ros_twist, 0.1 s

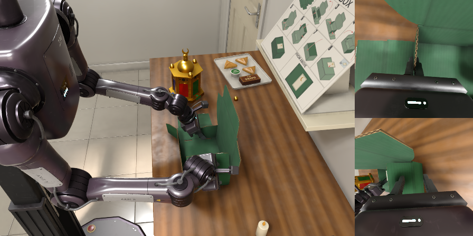R 536 -47 972, 38 50 -78, 1 -84 -54, 50. L 530 224 878, 49 0 -87, 0 -100 0, 3. Base. Camera 382 -662 1796, 4 74 -67, 100 -8 -4

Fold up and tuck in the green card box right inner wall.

right_twist: {linear: {x: -0.004, y: 0.087, z: -0.048}, angular: {x: 0.01, y: -0.09, z: -0.08}}
right_gripper: {position: 0.050}
left_twist: {linear: {x: 0.000, y: 0.000, z: 0.000}, angular: {x: 0.00, y: 0.00, z: 0.00}}
left_gripper: {position: 0.004}
cmd_vel: {linear: {x: 0.000, y: 0.000}, angular: {z: 0.00}}
